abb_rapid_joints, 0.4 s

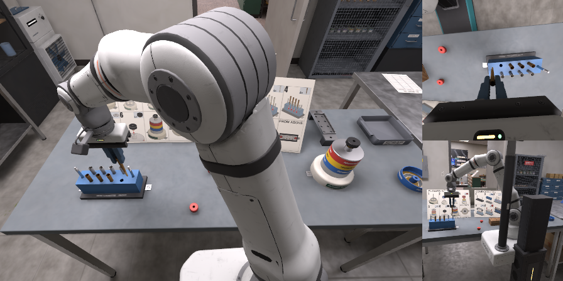R joints -50 21 100 0 60 53, 390 395 205, 0 -1 -100, 4 100 -1, 10. Torso joints 553. Base. Camera 3 146 684, 68 -4 -73, -6 -100 0
MoveAbsJ [-50.2,20.8,99.8,-0.3,59.7,52.7], vmax, fine, tool0;
g_MoveTo 10.4;
Set_torso [553.3];
Set_base [0.0,0.0,0.0];

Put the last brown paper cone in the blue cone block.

MoveAbsJ [-51.7,25.4,95.9,-0.1,58.7,54.1], vmax, fine, tool0;
g_MoveTo 8.4;
